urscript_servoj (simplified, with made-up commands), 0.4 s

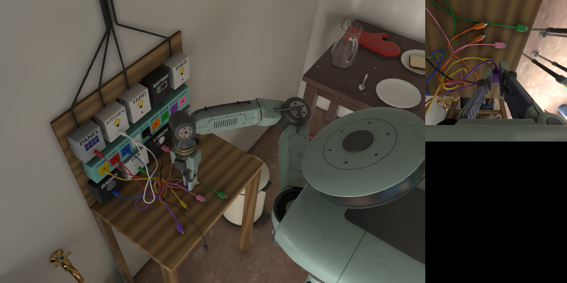R joints 64 105 -74 117 119 -96 -42, 602 8 136, -12 9 -99, -98 -18 11, 11. Torso joints 603. Base. Camera 81 568 1250, 39 -51 -77, -80 -60 0
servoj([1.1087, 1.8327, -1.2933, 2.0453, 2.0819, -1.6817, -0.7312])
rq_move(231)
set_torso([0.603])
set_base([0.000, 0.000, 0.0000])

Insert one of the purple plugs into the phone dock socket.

servoj([1.3190, 1.8786, -1.3192, 1.9970, 2.1697, -1.5598, -0.2400])
rq_move(255)
